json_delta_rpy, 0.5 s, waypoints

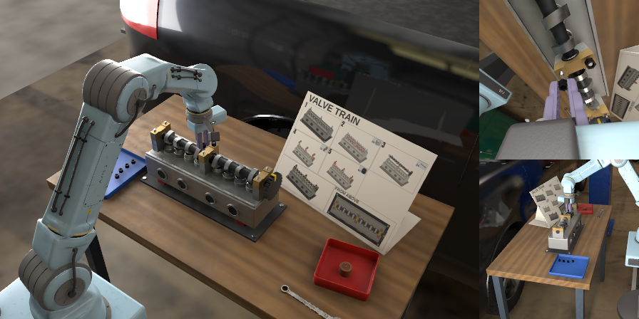R 572 19 214, 0 0 -100, 96 -26 0, 12. Base. Camera -224 -666 1030, 63 44 -64, 57 -82 0

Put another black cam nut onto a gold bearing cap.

{"arm": {"position": {"x": -1.0, "y": -0.2, "z": -2.3}, "rotation": {"roll": 0.0, "pitch": -0.2, "yaw": 0.2}, "grip": 0.00}, "base": {"forward": 0.0, "left": -0.1, "turn_left": 0.0}}
